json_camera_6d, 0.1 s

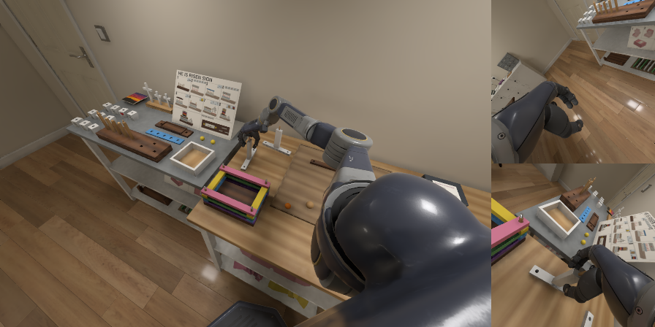R 16 -87 847, 0 69 72, -93 -27 26, 35, tips 15 22 124, 24 71 125, 6 72 125, -10 41 66, -21 40 60. L -538 293 274, 0 69 72, 70 52 -49, 32, tips 15 -23 124, 23 -70 125, 7 -70 125, -10 -40 66, -22 -39 59. Base. Head -34 46. Camera 652, 0 -69 -72
{"right": {"position": [0.016, -0.087, 0.847], "rotation": [-0.373, 0.671, -0.641, -0.928, -0.271, 0.257], "gripper": 0.035, "thumb": [0.015, 0.022, 0.124], "index": [0.024, 0.071, 0.125], "middle": [0.006, 0.072, 0.125], "ring": [-0.010, 0.041, 0.066], "little": [-0.021, 0.040, 0.060]}, "left": {"position": [-0.538, 0.293, 0.274], "rotation": [0.716, -0.503, 0.483, 0.698, 0.519, -0.494], "gripper": 0.032, "thumb": [0.015, -0.023, 0.124], "index": [0.023, -0.070, 0.125], "middle": [0.007, -0.070, 0.125], "ring": [-0.010, -0.040, 0.066], "little": [-0.022, -0.039, 0.059]}, "base": [0.000, 0.000, 0.000], "head": [-0.600, 0.804]}

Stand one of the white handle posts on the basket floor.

{"right": {"position": [0.016, -0.087, 0.847], "rotation": [-0.373, 0.671, -0.641, -0.928, -0.271, 0.256], "gripper": 0.031, "thumb": [0.015, 0.025, 0.124], "index": [0.024, 0.069, 0.125], "middle": [0.006, 0.068, 0.125], "ring": [-0.010, 0.041, 0.065], "little": [-0.022, 0.040, 0.059]}, "left": {"position": [-0.538, 0.293, 0.274], "rotation": [0.716, -0.503, 0.483, 0.698, 0.518, -0.495], "gripper": 0.032, "thumb": [0.015, -0.023, 0.124], "index": [0.023, -0.070, 0.125], "middle": [0.006, -0.071, 0.125], "ring": [-0.010, -0.040, 0.066], "little": [-0.021, -0.039, 0.058]}, "base": [0.000, 0.000, 0.000], "head": [-0.599, 0.804]}
